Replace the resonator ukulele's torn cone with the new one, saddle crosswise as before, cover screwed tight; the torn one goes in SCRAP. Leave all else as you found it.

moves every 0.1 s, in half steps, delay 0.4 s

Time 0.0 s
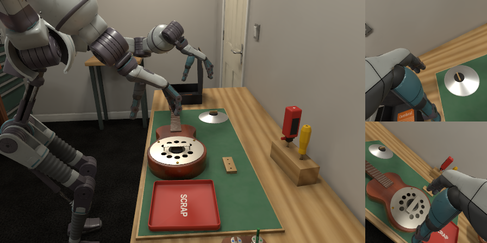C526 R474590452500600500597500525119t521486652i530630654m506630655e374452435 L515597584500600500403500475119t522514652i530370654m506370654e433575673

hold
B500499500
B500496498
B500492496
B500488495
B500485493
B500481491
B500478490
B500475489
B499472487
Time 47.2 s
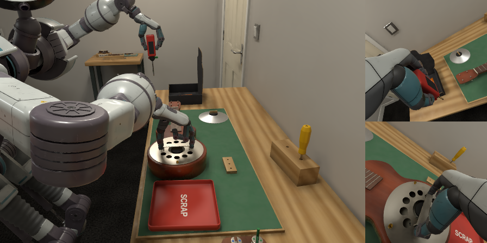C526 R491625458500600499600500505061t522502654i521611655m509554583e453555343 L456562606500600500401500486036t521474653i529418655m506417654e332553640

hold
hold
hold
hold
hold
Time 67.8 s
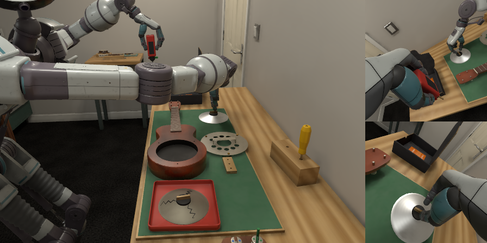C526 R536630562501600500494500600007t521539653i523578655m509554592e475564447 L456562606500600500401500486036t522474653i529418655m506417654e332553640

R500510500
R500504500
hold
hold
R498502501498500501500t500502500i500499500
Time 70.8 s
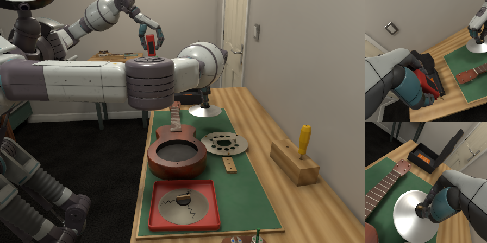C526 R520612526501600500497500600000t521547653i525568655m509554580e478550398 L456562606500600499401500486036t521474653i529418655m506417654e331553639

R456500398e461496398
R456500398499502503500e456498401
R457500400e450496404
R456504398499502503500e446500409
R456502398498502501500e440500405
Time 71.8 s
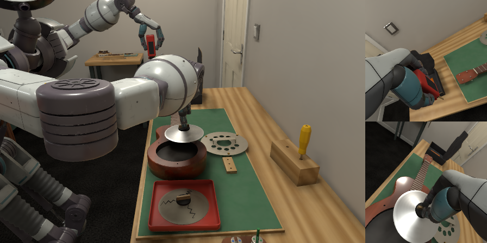C526 R496613471501600500502500600000t521547653i525568655m509555579e453547342 L456562606500600499401500486036t521474653i529418655m506417654e332553639

hold
hold
R500500500
hold
R503502498500508500500
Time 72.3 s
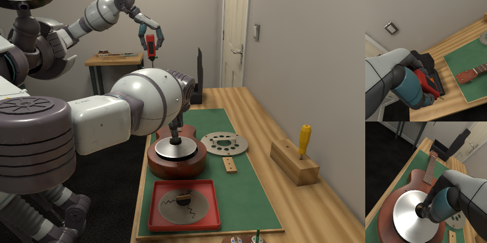C526 R491617459501600500504500600000t521547653i525568655m509555579e444549332 L456562606500600500401500486036t521474653i529418655m506417654e331553639

R505504497500516500500
R503506498500512500500t504511496i501490496m500501500
R502508499
R500512500
R499512498
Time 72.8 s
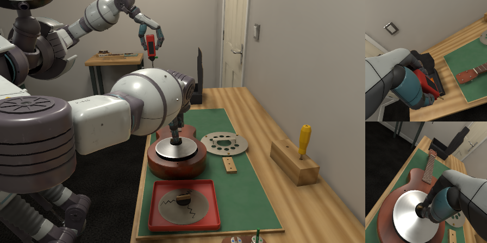C526 R491618459500600499510501600000t521547653i525568655m509555579e444549332 L456562606500600500401500486036t521474653i529418655m506417654e331553639

R499512498
R500510500e502496499
R500510500
R500510500
R500510500
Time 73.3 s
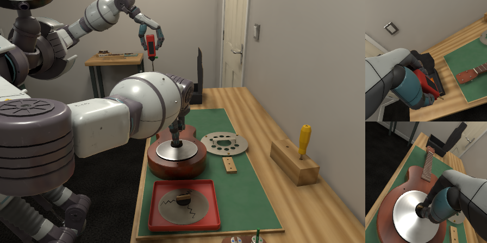C526 R492620459500600499511501599000t521547652i525568655m509556579e444550332 L456562606500600500401500486036t521474653i529418655m506417654e331553639

R499512498
R500510500
R500510500
R498512501
R500510500
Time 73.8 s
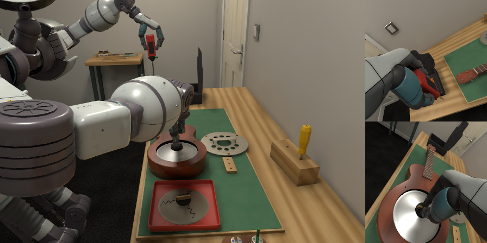C526 R492624459500600499511501599000t521547652i525568655m509556579e444551332 L456562606500600500401500486036t521474653i529418655m506417654e332553640

R500506500
R500500500
hold
hold
hold
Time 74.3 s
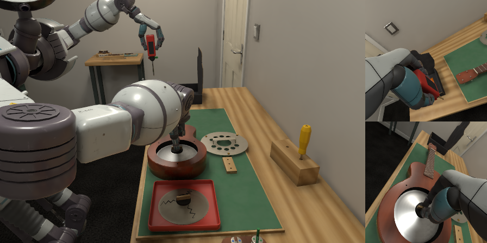C526 R492626459500600499511500599000t521547653i525568654m509556579e445552332 L456562606500600500401500486036t521474653i529418655m506417654e332553640

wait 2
R500498500t503510497i501491497
Rt501505499i500496499
R499498498t500499500i500501500
R499492498
R501468502t500499500
R505446504500502500500t500499500i500501500
R516448512500514500500t500497500i499504500m500499503
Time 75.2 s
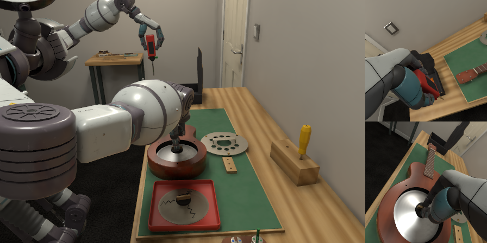C526 R492626459500600499511501599000t521547653i525569655m509556579e445552332 L456562606500600500401500486036t521474653i529418655m506417654e332553640

R527466519500526500500t500493500i499508500m500497505e511472512
R535486526501532502500t501490500i499511500m500499510e518476520
R542496529502534499500t500488500i498512500e523482524
R544502528502536499500t500488500i498512500m500500505
R542500529500536500500t500488500i498512500m499500503
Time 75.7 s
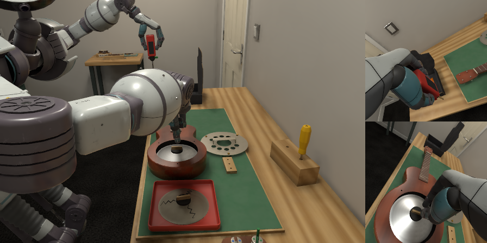C526 R495615461500600499521501598000t521543653i524573655m509554582e446547334 L456562606500600500401500486036t521474653i529418655m506417654e332553640

R545496530499536498500t501488500i499512500m499500503
R542500529501536497500t500488500i499511500
R542500529501536497500t500488500i500511500m500500502e527496535
R544500528499536498500t500488500i500511500m500500501e529496539
R543500531499536498500t500488500i500511500e530500541
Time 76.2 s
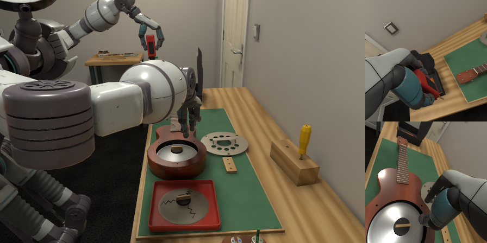C526 R506615469499600500549501587025t521527653i522590655m509554590e453544342 L456562606500600500401500486036t521474653i529418655m506417654e332554640

R543502531502536499500t500488500i500511500e529502543
R544502528502536499500t500489500i500511500
R542500529499536498500t500489500i500511500
R540502530499536498500t500489500i500510500
R542500529499536498500t500490500i500509499
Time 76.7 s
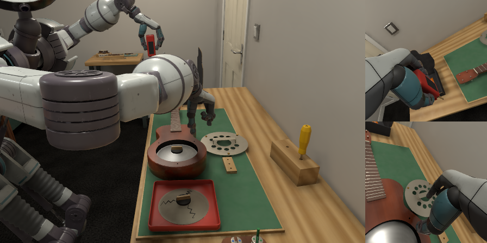C526 R517615477499600500576501566052t521508653i521607655m508554592e461543353 L456562606500600500401500486036t521474653i529418655m506417654e332554640

R541504527499536498500i500506499e528500558
R537508525499536498500e526500559
R532514523499536498500i500501500e523506553
R528522521499534498500
R530540520500526500500
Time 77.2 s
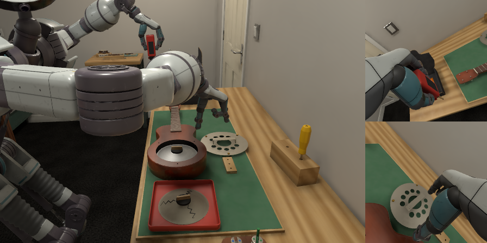C526 R529615484499600500593501536078t521491653i521624654m508554592e469544367 L456562606500600500401500486036t521474653i529418655m506417654e332553640

R530556520500518500500
R520566514e511534535
R508562507499502498500e506528522
R503538501
hold
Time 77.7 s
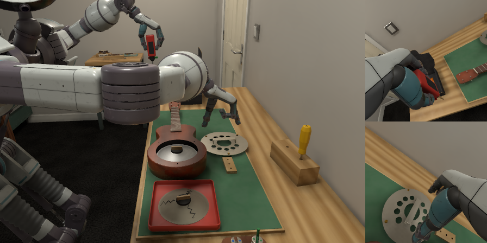C526 R538622491499600501600501508080t521490653i521626654m508554592e474550381 L456562606500600500401500486036t521474653i529418655m506417654e332554640

hold
hold
R498512501t500502500i500498500
R499524503497500499500t500506501i500495501
R500530500t500509500i500492500
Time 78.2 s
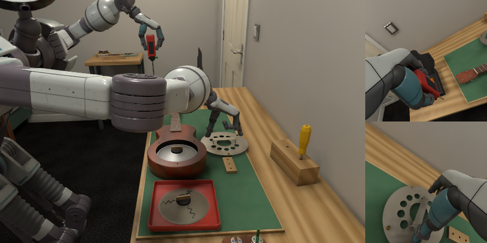C526 R540632492500600501600500505080t521490653i521626654m508554593e475554383 L456562606500600500401500486036t521474653i529418655m506417654e332553640

R500526500t500510500i500491500 Lt503472493m501509497
R500518500t500510500i500490500
R500508500t500502500i500497500
Rt500510501i500489501m500500498
Rt501520501i502480501m500499496
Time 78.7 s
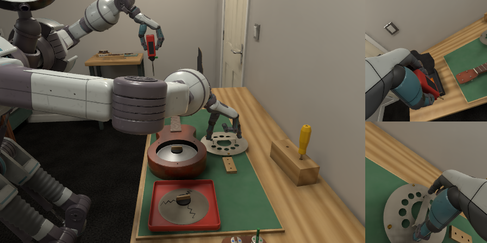C526 R540637492500600499600500505069t521497654i521618655m508554593e475558384 L456562606500600500401500486036t521474653i529418655m506417654e332553640

Rt501526500i502474500
Rm501500496
Rt501527499i502472499m501500496
Ri502473499m500500496
R500496500t501525500i502474500m500500496
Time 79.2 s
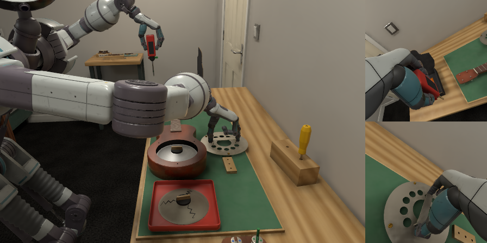C526 R540639492500600499600500505060t522503654i522613655m508553589e475558384 L456562606500600500401500486036t522474653i530418655m507416654e332553640

R500470500t501524500i502475500m500500496e501478497
R499438498t501523500i502476500m500500496e501460493
R498410497i502477500m500501497e500448491
R489404493m500501498e497448486
R467416478m500501498e488456463
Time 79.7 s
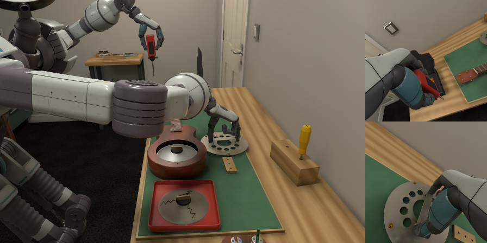C526 R540638492500600499600500505060t522503654i521613655m509554584e475557384 L456562606500600500401500486036t522474653i530418655m507416654e332553640

R442442459e481468446
R427472447e475482431
R419488442e471490429
R415500440501500502500e468496431
R416498442e465494430
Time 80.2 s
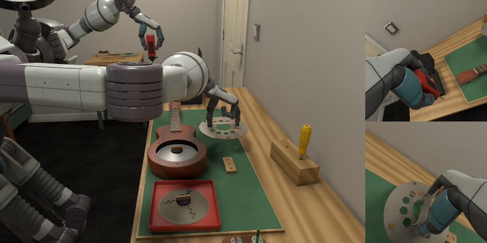C526 R535617489500600499600500505061t522503654i522613655m509555579e472545376 L456562607500600499401500486036t522474653i530418655m507416654e332553640

R416500442e466496439
R415502443e464498440
R416498442e460500438
R419502442e459502440
R439516457499502503500e471506457
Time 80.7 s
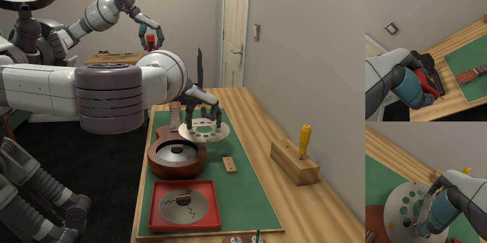C526 R513615474501600500600499505061t522503654i522613655m509555579e463544357 L456562606500600499401500486036t522474653i530418655m507416654e332554640

R459528473e483516478
R480524488e492512486
Re499502498
hold
hold
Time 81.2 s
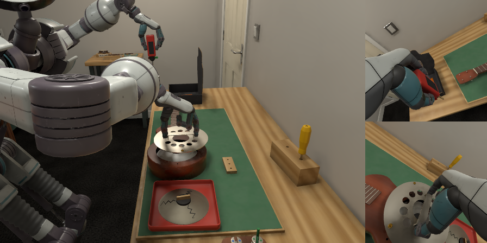C526 R493617460501600501600499505061t522503654i522613655m509555579e455546344 L456562606500600500401500486036t522474653i530418655m507416654e332553640

R500504496
R498510492
R499512494
R499510498
R500506500
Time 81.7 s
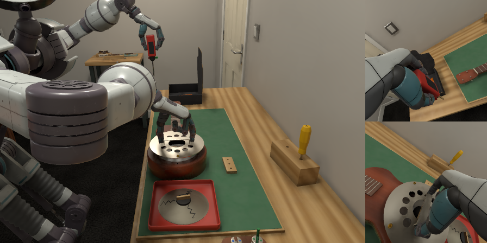C526 R492619459500600500600500505061t522503654i522613655m509555579e454546343 L456562606500600500401500486036t522474653i530418655m507416654e332553640

hold
hold
hold
R500498500
R500500500500498500500
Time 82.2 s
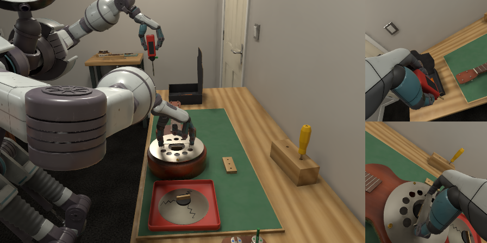C526 R491622458500600500600500504061t522503654i522613655m509555579e454548343 L456562606500600500401500486036t522474653i530418655m507416654e332553640

R500508500
R500514500
R498512501e502506503
R497508499
hold
hold
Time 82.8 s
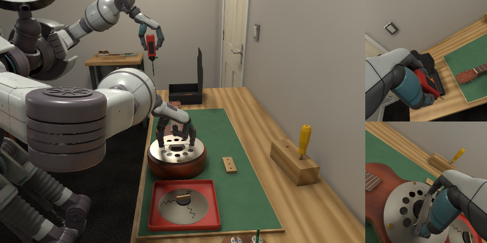C526 R492624458500600500600500505061t522503654i522613655m509555579e454549343 L456562606500600500401500486036t522474653i530418655m507416654e332553640

hold
R500504500498500504500
R500502500496500505500
R500498500498500504500
R500498500
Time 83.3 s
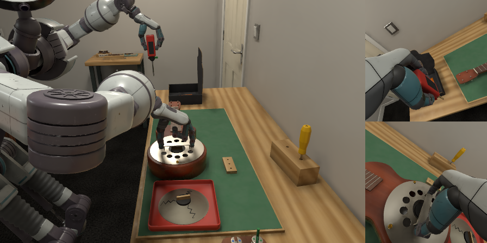C526 R491625458500600500600500505061t522503654i522613655m509555579e454550343 L456562606500600500401500486036t522474653i530418655m507416654e332553640

hold
hold
hold
hold
hold
R498502501498500501500
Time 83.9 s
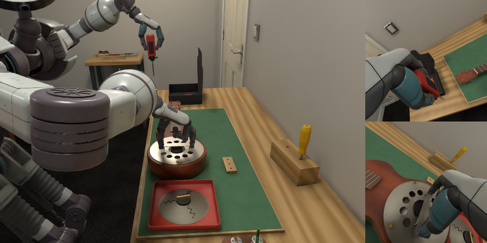C526 R491625458498600498600502505061t522503654i522613655m509555579e455549344 L456562606500600500401500486036t522474653i530418655m507416654e332553640

R498504501
R500506500
hold
R500498500t501522500i501478500m500501500
hold
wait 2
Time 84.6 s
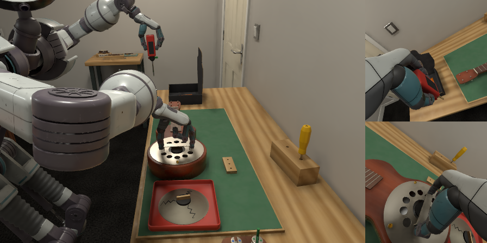C526 R491625458499600498600501505061t522503654i522613655m509555579e455550344 L456562606500600500401500486036t522474653i530418655m507416654e332553640

hold
hold
R499502498t500513501i501487501 L507500468
Rt500502500i500498500 L514504435
Rt500499500i500501500 L519506411
L521508403
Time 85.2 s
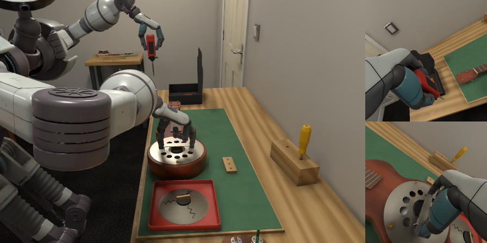C526 R491625458499600498600501505061t522503654i521613655m509556579e455549344 L456562606500600500401500486036t522474653i530418655m507416654e332553640

R500498500t500499500 L523508398e579486513
R500492500i500501500 L521508399
R502468499t500496500i500503500 L522506400
R502444495503500501500t500493500i501505501m500499506 L522508400498498501500
R502438483510498501500t500491500i501510500m500498509e468470460 L521508399
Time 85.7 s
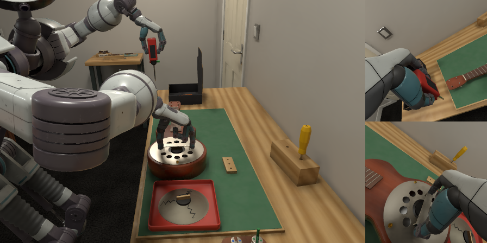C526 R491625458498600498600502505065t522500653i521615654m509556579e455550344 L461564583500600500401500486036t522474653i530418655m507416654e346549642

R502448471520498503500t499493499m500498509e447482438 L521508399
R503462461530500504500i500504499m500500507e427502424 L522508396
R505474456534500504500m500501505 L522508396
R504478454536498503500m500501504 L522506396501500502500e630472466
R504482454536498503500 L523506398e632472458
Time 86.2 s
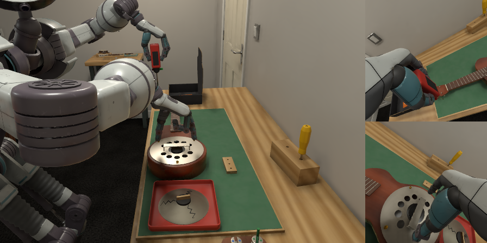C526 R492613456497600505600503506079t522490653i522625654m509554587e449544337 L467567556500600499401500485036t522474653i530418655m507416654e375544642

R504482454537498504500 L522506400e627476449
R504482454537498504500 L522508400e622476440
R504482454536500503500 L521508399e618474433
R504482454536500503500 L521508399
R504486454537498504500 L521508399
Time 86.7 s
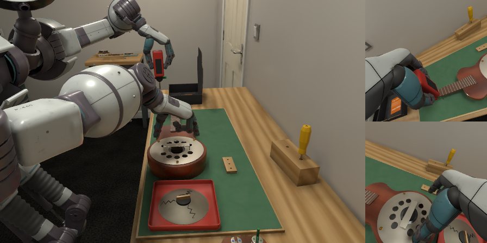C526 R493607445494593536600504509080t521490653i522626654m509554593e424549316 L473569528499600500401499485036t522474653i530418655m507416654e410537632

R505486456537498504500 L521508399500498500500t504472493m499509497
R505484456536500503500 L524508399e596484406
R503484457536500503500 L522508400e586486408
R503484457534498504500 L519508404e574488408
R502488460534498504500 L519512407e563478412
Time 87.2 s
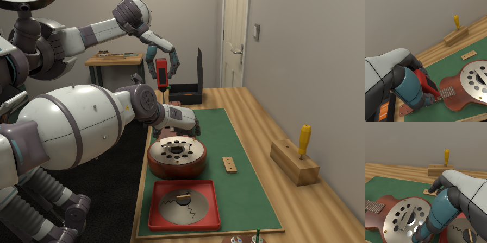C526 R494600433490574567599503511080t521490653i522626654m509554593e402552305 L480572497499600500401499484036t522474653i530417655m506417654e442532610

R504486463533500502500 L519510411e549458415
R504488466531500503500e467524494 L517510417e541466417
R503488469530500504500e472530495 L518510414e543484418
R502492471525498504500e477526497 L520516409e543502409
R503490480519498501500 L523514402e542502400
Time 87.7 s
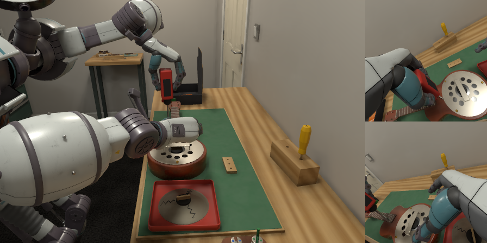C526 R495596424488552585599502513080t521490653i522626654m509554593e388554301 L485576474499600500401499484036t523474653i529417655m505417654e461526585

R501496490510500501500 L522520400e538506400
L518520410t502472493e531510409
R498498501 L515516425e522506425
L510510448e513504449
L503504477e506504478
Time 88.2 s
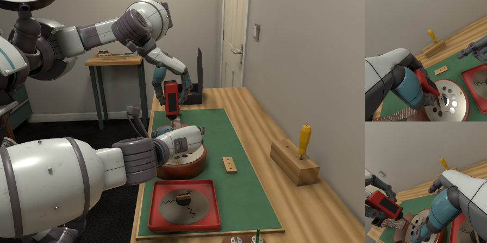C526 R495593418487535593599501514080t521490653i522626654m509554593e383559300 L491580448499600500401499484036t523474653i529417655m505417654e473525559

L501498497e501500497
hold
Lt501472493
hold
hold
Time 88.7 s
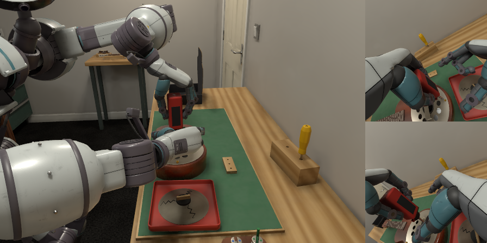C526 R495593418487534593599501513080t521490653i522626654m509554593e383559300 L493583436499600500401499484036t522474653i529417655m505417654e476526546

R499500498 L499498498
hold
hold
R500500500
hold
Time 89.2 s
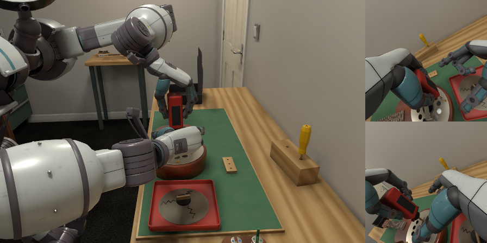C526 R495593418487534593599501513080t521490653i522626654m509554593e383559300 L493583436499600499401499484036t522474653i529417655m505417654e476526547

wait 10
Lt501472493m501509497
hold
hold
hold
R488504516
R476510534
R469514552
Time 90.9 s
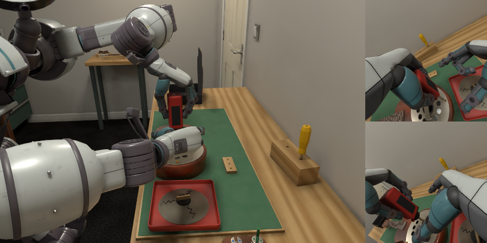C526 R495593418487534593599501513080t521490653i522626654m509554593e383559300 L493583436499600499401499484036t521474653i529417655m506416654e476526547

R471518558
R479518553
R487514542
R485506522
R480502505
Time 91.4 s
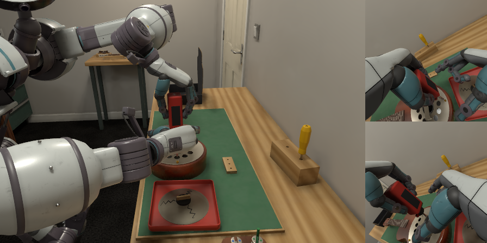C526 R490596428487534593599501513080t521490653i522626654m509554593e385560301 L493583436499600499401499484036t521474653i529417655m506416654e476526547

R477500497
R479500496
R487500498
Ri500497501 L503498501500498500500
Ri500496501
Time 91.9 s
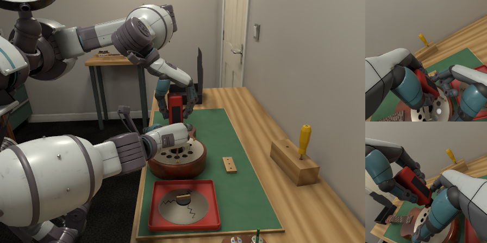C526 R486598433487534593599501513081t521490653i522627654m509554593e385560301 L493583436499600499401499484036t521474653i529418655m506416655e476526547

R503500501
R515500503i500495501
R528498500
R528490480i500500501
R520486454i500502500
